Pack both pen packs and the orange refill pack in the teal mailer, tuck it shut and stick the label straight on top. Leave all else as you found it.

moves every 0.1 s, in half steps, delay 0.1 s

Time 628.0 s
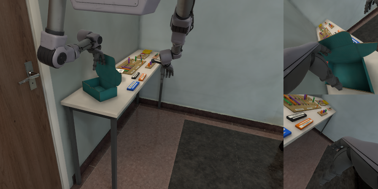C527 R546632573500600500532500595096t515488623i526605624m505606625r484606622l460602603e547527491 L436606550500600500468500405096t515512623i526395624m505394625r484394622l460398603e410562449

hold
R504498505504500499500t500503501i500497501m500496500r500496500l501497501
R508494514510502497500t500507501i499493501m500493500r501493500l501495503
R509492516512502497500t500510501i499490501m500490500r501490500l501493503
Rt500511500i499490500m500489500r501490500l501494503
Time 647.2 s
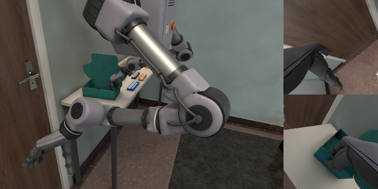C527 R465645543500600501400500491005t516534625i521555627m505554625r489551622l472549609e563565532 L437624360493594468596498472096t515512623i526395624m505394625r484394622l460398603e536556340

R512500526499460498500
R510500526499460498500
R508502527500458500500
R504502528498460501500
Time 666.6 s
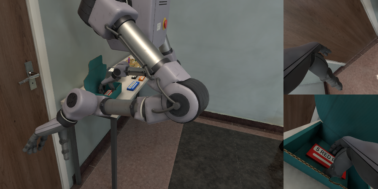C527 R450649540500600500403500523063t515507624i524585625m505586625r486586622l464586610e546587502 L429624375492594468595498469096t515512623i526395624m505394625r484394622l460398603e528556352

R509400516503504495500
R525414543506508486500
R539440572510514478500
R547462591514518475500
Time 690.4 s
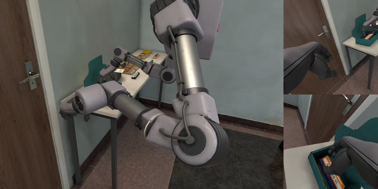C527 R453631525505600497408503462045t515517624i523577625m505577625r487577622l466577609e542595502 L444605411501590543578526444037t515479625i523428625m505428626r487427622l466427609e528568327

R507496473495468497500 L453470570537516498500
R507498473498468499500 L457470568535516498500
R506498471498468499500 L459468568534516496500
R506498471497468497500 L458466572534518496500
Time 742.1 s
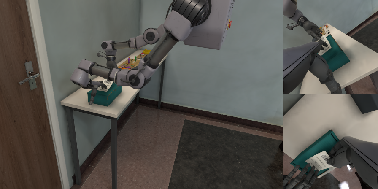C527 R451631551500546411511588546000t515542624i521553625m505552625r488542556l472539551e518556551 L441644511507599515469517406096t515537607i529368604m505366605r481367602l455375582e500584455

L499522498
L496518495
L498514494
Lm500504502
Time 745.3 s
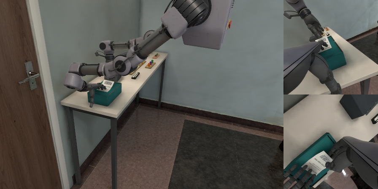C527 R451631553503562422517577562018t515530625i522563626m505563625r489540566l473537559e519558545 L442645510532594511473520406096t515537607i529368605m505368606r481365601l455375582e485571461

R503502503
R503502503 Lm500506504
R504500505 Lr501507505
R504500505
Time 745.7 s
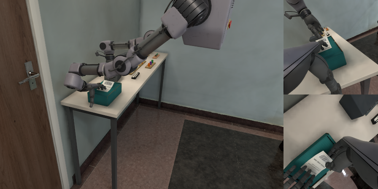C527 R452631554503562422517577562018t515530625i522563626m505563625r489540566l473537559e519558545 L442645510532594511473520406096t515537607i529368605m505368606r481366601l455375582e485571460

Lm500505503r501508505
Lr501508506
hold
Lr501508506
hold
Lm500504502r501509506
R504500507t500497500i500503500m500503501 L506502492492498500500
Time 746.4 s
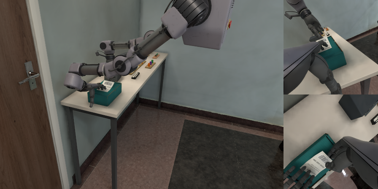C527 R452631555503562422517577562018t515530625i522563626m505563625r489540566l473537559e519558546 L442645510532594511473520406096t515537607i529368605m505368606r481366601l455375582e485571460

R509498524t500494500i501507500m500507501 L504486493493498504500
R515494539t500491500i501509500m500509500 L509474510493500506500m500502501r501508506
R517488545500502500500t500489500i501511500m500510500 L517470545m500497499
R518480555500508500500t500489500i501511500m500511500 L519484559m500496498r500497498
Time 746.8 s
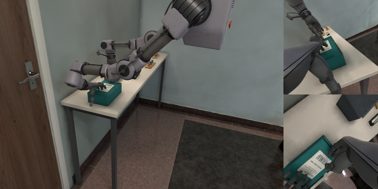C527 R454630560503562422517577562033t515523625i523571626m505571626r489540566l473537559e521560549 L443641511529595509473517405096t515537607i529368605m505371608r482374607l455375582e491576461

R525470572500514500500t500489500i501511500m500511500 L515508546m500496498r499493495
R531462585500518500500t500489500i501511500m500511500 L507530519
R535456592500520500500t501490500i501509500m500509500 L501538502m500499499r500496497
R531458585499518498500 L499530496
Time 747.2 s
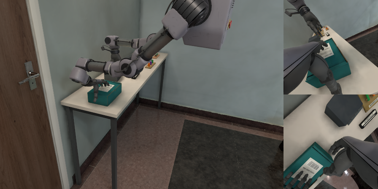C527 R459624575495562422523577560061t515509625i524586626m505585626r489540566l473537559e527565557 L445644519530595508473517405096t515537607i529368605m505367606r481368602l455375582e490573466

R524466570499516498500 L498518494
R517478545500510500500 L499514496500498508500r500503503
R508492521 L498512499502498522500r501505505
R503498503 L499512496506498534500m500504503
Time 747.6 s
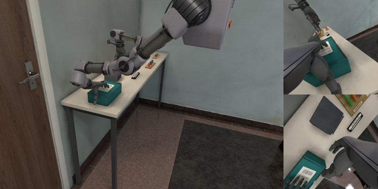C527 R463617588487563423529577558069t515504625i524589626m505589626r489540566l473537559e529565563 L444646519526596512472519406096t515537607i529368605m505364603r481364599l455375582e492576464

L499512496507498538500r501506505
L498512499507498540500m500505504
L498510499507498540500m500506504
L498508499505498532500i500502501m500507504r500503502
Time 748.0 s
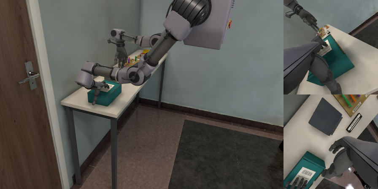C527 R463617588488562423529577558069t515504625i524589626m505589626r489540566l473537559e529565563 L443647520500598520467519407096t515537607i529366603m505364603r481368603l455375582e505585459

L499508498501498516500m500507504r500501500
R500500500500502500500 L499498498i500504503m500507504r500498498
L501482496i499505504m500507505r500497498
L506470513
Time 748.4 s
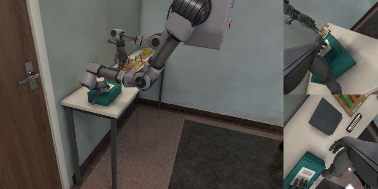C527 R463617588487562423529577557069t515504625i524589626m505589626r489540566l473537559e529565563 L442646520490597524466519408096t515537607i529366603m505368606r481369603l455375582e509587458

L514466542i500501501m500499500
L517482553i500499499m500496497
L514508542i500498499m500496497
L507532519
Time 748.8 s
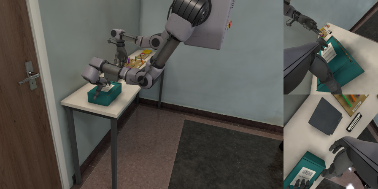C527 R463617588487563423529577557069t515504625i524589626m505589626r489540566l473537559e529565563 L445641527489597522466517407096t515537607i529369605m505368606r481367602l455375582e511586465

L500536500
L499528496m500499500
L499518496t500500499
L503512497496500493500i500503502m500501501
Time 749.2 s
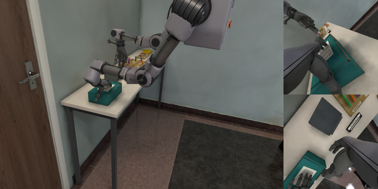C527 R463617588487562423529577557069t515504625i524589626m505589626r489540566l473537559e529565563 L445646528489597523466518408096t515538607i529365602m505365604r481367602l455375582e510585465

L506510498490500478500i499505504
R501500502 L508508498484500467500m500503502
L507506496483500463500i499505504m500504503
L508504498483500461500i499505504m500505504
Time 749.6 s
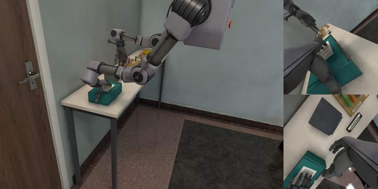C527 R463617588487562423529577557069t515504625i524589626m505589626r489540566l473537559e529565563 L446647528505598518469519407096t515537607i529366603m505364603r481367602l455375582e501580467

L508504498482500459500t501501499
L508504498484500467500i500503502m500506505
L508504498i500499499m500507505
L508498498t500501499i500498498r500504504
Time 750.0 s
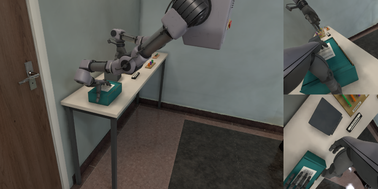C527 R463617588487563423529577557069t515504625i524589626m505589626r489540566l473537559e529565563 L447646527528595512473520406096t516538607i529371607m505364604r481364599l455375582e489570470

L508486498492500500500i500497498m500507504r500505504
L503470497495500505500
L498454492499500511500t499500500m500502501
L491444477502500514500m500497498r500499500
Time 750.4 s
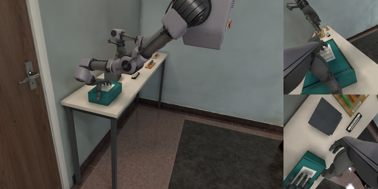C527 R463617588487562423529577557069t515504625i524589626m505589626r489540566l473537559e529565563 L447641527526596510473518405096t516538607i529368604m505371608r481369603l455375582e495576468

L485440454504500515500m500496497r500498499
L476444432504500515500
L470450411504500515500m500498499
L466460402504500513500
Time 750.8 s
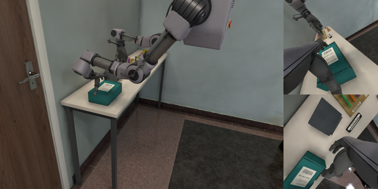C527 R463617588487562423529577557069t515504625i524589626m505589626r489540566l473537559e529565563 L444630517515598513471517406096t515538607i529368604m505367605r481367602l455375582e500583458

L465472398504500513500
L468484411503500510500
L477492427
L485496456
